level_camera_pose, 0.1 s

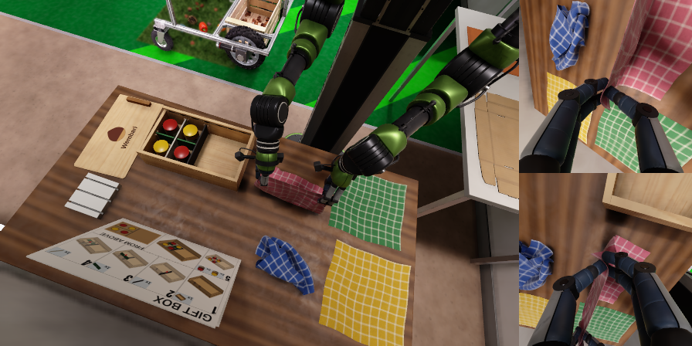R 55 680 296, -2 100 -5, -5 5 100, 0, tips 0 -5 145, 12 4 146, -12 3 147. L 250 680 227, -19 89 -41, 16 44 88, 0, tips 0 6 146, 12 -3 148, -12 -2 147. Base. Camera 813, 6 91 41, 100 -7 0
R514670324498600495495505600000t500500500i500500500m500500500 L562670307481589459516544588000t500500500i500500500m500500500 B500500500

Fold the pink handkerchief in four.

R513672321497600493496507600000t500515492i500488495m500488494 L561672303481590460517543589000t500483492i500514493m500513494
